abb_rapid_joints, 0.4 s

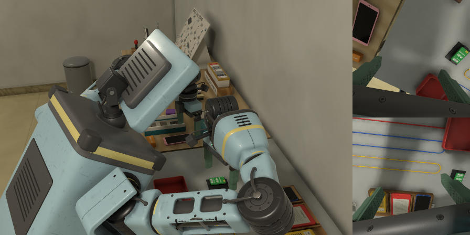R joints 154 52 -86 126 -61 100 -102, 379 -208 207, 0 0 -100, 0 100 0, 110. L joints 140 36 -86 108 105 -98 74, 478 140 156, 0 0 -100, 0 -100 0, 110. Torso joints 264. Base. Camera -138 -945 897, 40 77 -49, 88 -48 -4
T_ROB_R: MoveAbsJ [153.6,51.8,-86.4,126.4,-60.7,99.7,-102.3], vmax, fine, tool0;
T_ROB_R: g_MoveTo 110.0;
T_ROB_L: MoveAbsJ [139.7,36.0,-85.6,108.2,104.8,-98.2,73.7], vmax, fine, tool0;
T_ROB_L: g_MoveTo 110.0;
Set_torso [264.4];
Set_base [0.0,0.0,0.0];

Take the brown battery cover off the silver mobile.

Set_base [18.7,-27.5,1.4];
